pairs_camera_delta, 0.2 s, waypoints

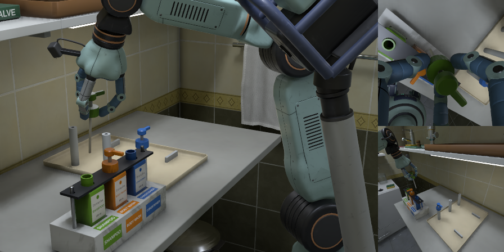R -196 -35 1068, -30 80 51, 29 -44 85, 29, tips 0 -23 146, 18 11 146, -20 11 146. Base. Camera 1428, 0 -95 -32

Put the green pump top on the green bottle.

position x=-1 y=+17 z=-44 rotation rx=-1.0 ry=+2.4 rz=-0.2 grip=-15 thumb thumb_x=+0 thumb_y=+7 thumb_z=-3 index index_x=-8 index_y=-5 index_z=-3 middle middle_x=+9 middle_y=-6 middle_z=-3 | base forward=+0 left=+0 turn_left=+0.0
